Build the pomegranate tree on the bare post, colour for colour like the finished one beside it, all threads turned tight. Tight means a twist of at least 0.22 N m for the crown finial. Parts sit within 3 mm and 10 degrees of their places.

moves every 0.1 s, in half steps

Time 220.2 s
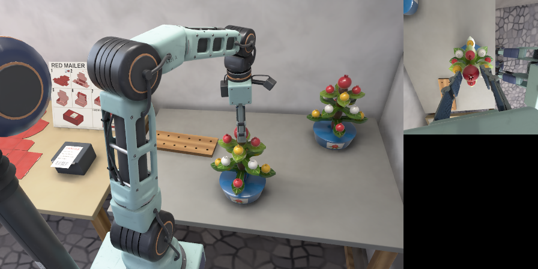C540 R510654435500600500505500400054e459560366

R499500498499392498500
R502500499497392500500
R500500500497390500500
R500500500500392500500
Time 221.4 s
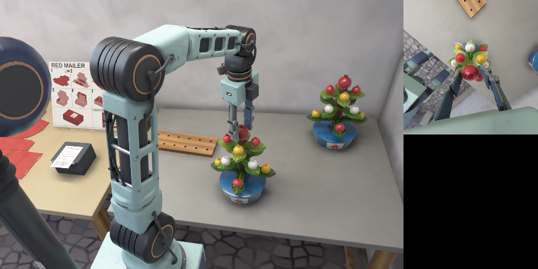C540 R510654435500600500560500580054e461560365

R500500500499392498500
R498500501499398498500
R500500500500406500500
R500500500500434500500
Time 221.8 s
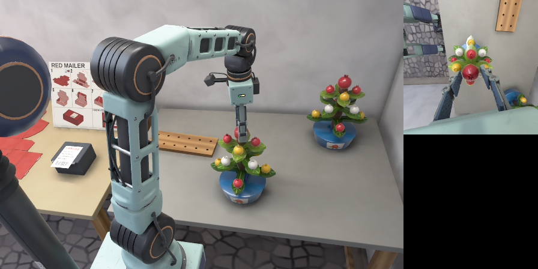C540 R510654435500600500492500600054e461560365

R500500500500470500500
hold
hold
R500500500500500500480
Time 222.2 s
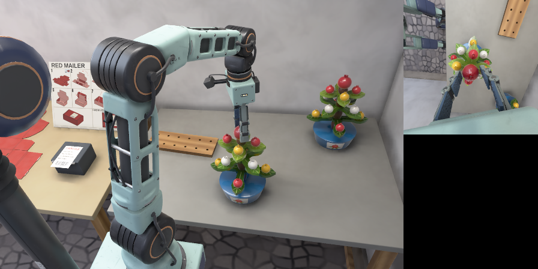C540 R510654435500600500485500599054e461560365

hold
hold
hold
hold
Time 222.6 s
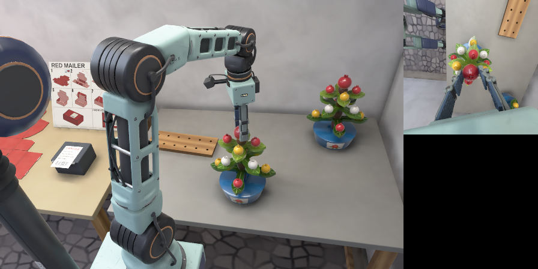C540 R510654435500600500484500599044e461560365

hold
R500500500500506500500
R500500500500534500500
R500500500500568500500
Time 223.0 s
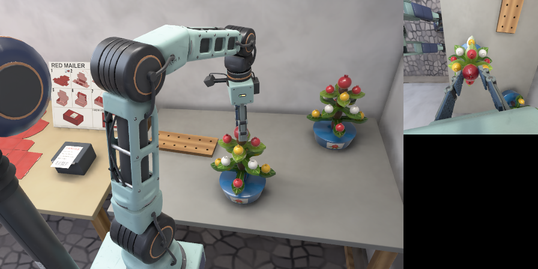C540 R510654435500600500502500600043e461560365

R500500500500592500500
R500500500501604502500
R500500500501608502500
R500500500501610502500
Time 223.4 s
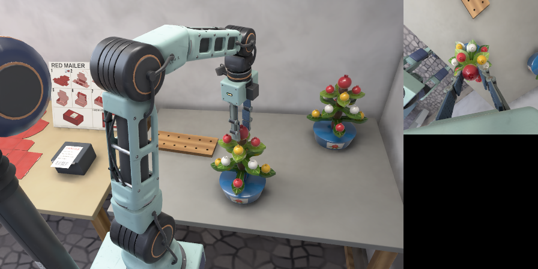C540 R510654435500600500571500570043e461560365

R500500500503610500500
R500500500503608500500
R501500502500610500500
R501500502500612500500
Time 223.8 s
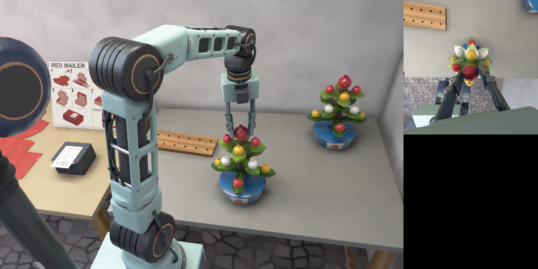C540 R510654435500600500600500507044e460560366

R501500502503610500500
R501500502503608500500
R501500502501610502500
R501500502501610502500
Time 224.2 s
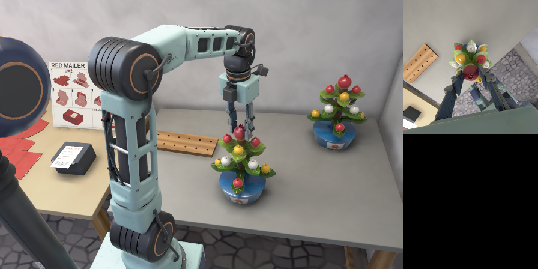C540 R510654435500600499565499424044e460560366

R501500502503610500500
R501500502503608500500
R501500502503608500500
R503500500503608500500
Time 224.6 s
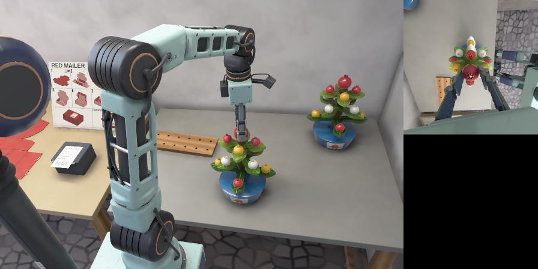C540 R510654435500600499501499400044e459560367

R503500500503612500500
R503500500504608499500
R502502499504610499500
R502502499503610497500
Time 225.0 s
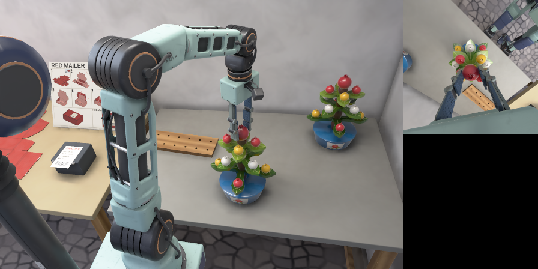C540 R510654435499600499420499440043e459560368

R502502499503600497500
R502502499503582497500
R502502499500548497500
hold
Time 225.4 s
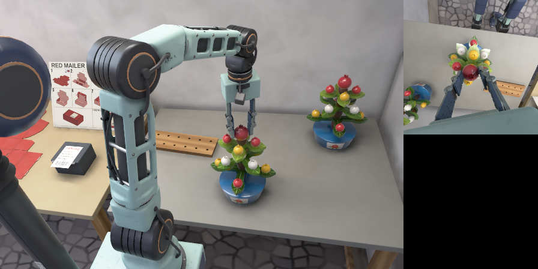C540 R510654435499600500401499484043e459560367

R500500500500502497500
R500500500500500497500
hold
hold
R500500500500500497510
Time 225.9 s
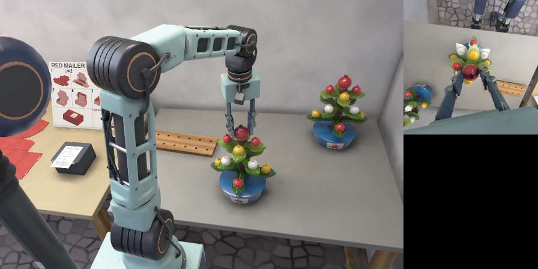C540 R510654435499600500401499484043e459560367

hold
R500500500
hold
R500500500499482498500
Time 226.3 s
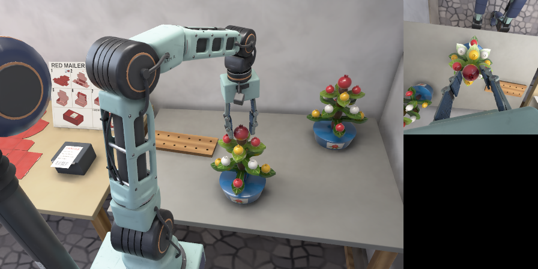C540 R510654435500600500401500483054e458560367

R500500500499450498500
R500500500500420500500
R500500500500402500500
R500500500499394498500
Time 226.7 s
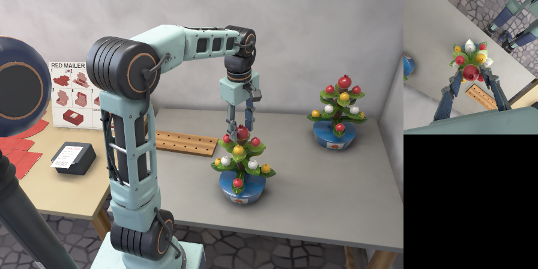C540 R510654435500600500423500436054e459560367

R500500500499394498500
R499500498498392501500
R500500497498394501500
R500500500499392498500
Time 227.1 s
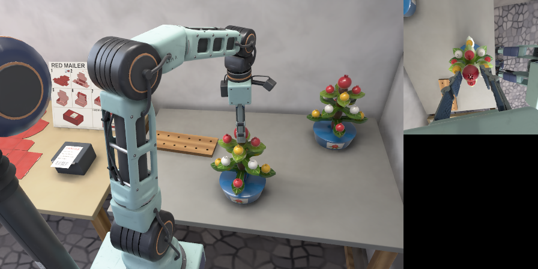C540 R510654435500600500502500400054e459560366

R500500500499390498500
R500500500500392500500
R503500500500390500500
R500500500499392498500
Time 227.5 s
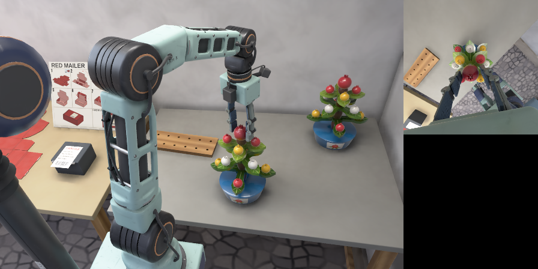C540 R510654435500600500567500426054e460560366

R500500500499392498500
R500500500499392498500
R502500499497392500500
R500500500497394500500
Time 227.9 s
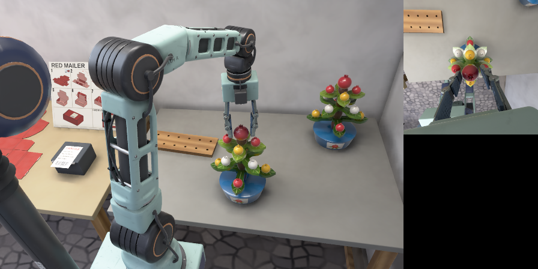C540 R510654435500600500600500507054e460560366

R501500502500394500500
R500500500500392500500
R500500500499390498500
R500500500499392498500
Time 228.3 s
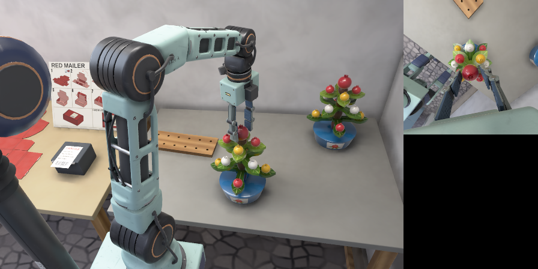C540 R510654435500600500564500577054e461560365

R500500500500390500500
R500500500500390500500
R501500502499392498500
R500500500499398498500
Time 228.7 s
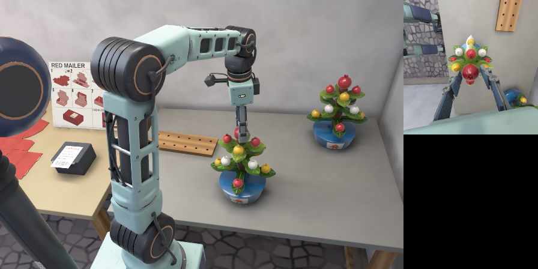C540 R511654435500600500489500599054e461560365

R498500501499410498500
R500500500500436500500
R500500500500468500500
hold
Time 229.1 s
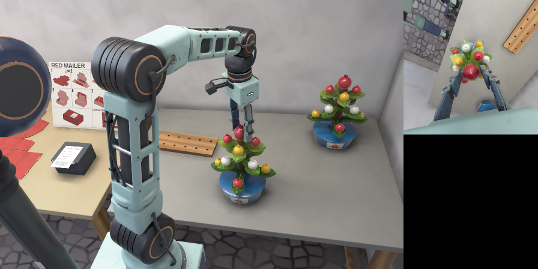C540 R510654435500600500452500588054e461560365

hold
R500500500500502500480
hold
hold
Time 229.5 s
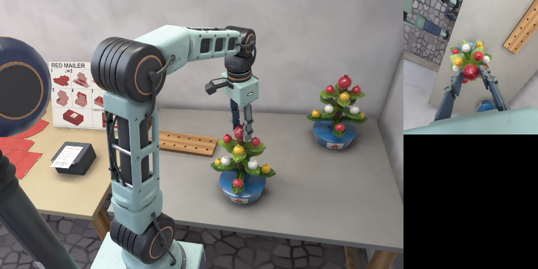C540 R510654435500600500452500588048e461560365

hold
hold
hold
R500500500500506500500
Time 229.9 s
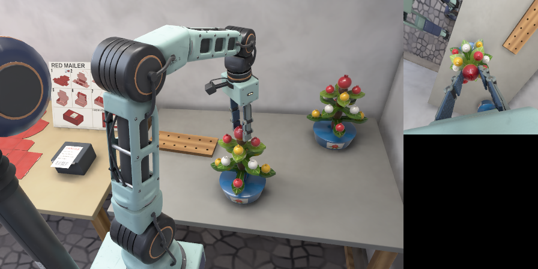C540 R510654435500600500453500588044e461560365

R500500500500532500500
R500500500500562500500
R500500500500584500500
R500500500501596502500
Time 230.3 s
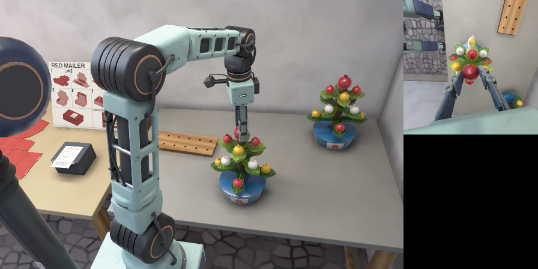C540 R510654435500600500491500600044e461560365

R500500500501602502500
R500500500501602502500
R500500500503604500500
R500500500503602500500
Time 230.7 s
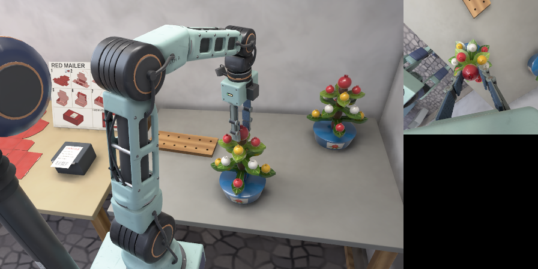C540 R510654435500600499569501572044e461560366

R500500500503602500500
R501500502503602500500
R501500502502604499500
R501502502502604499500
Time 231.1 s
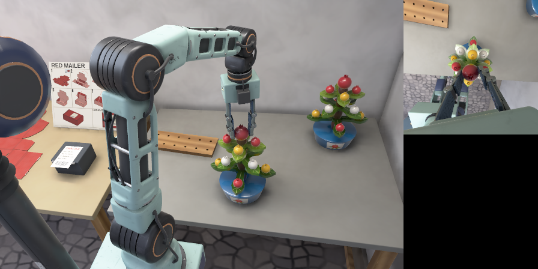C540 R510654435499600500600501503044e460560366

R501502502502602499500
R501502502502602499500
R501502502502602499500
R501502502502602499500
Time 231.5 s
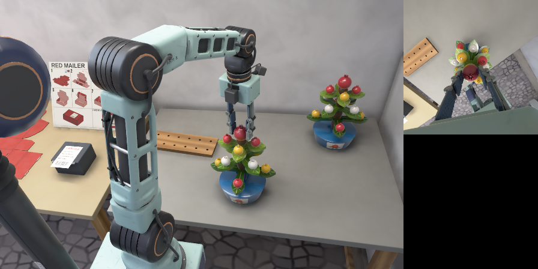C540 R510654435500600500574500433044e460560366

R501502502502604499500
R501502502500602500500
R501502502501604502500
R501502502503602500500
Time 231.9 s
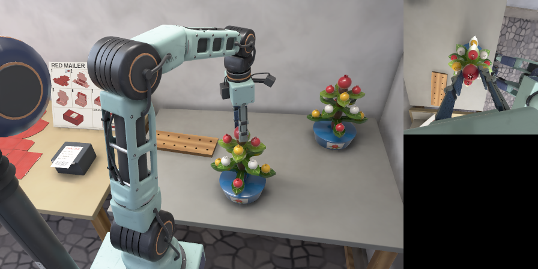C540 R510654435500600499507499400044e459560367

R503502500503602500500
R503502500503602500500
R503502500503604500500
R503502500503602500500
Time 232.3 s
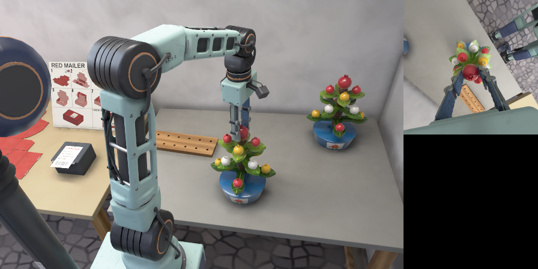C540 R510655435499600499436499423044e459560367

R503502500502584499500
R503502500502560499500
R500502500502534499500
hold
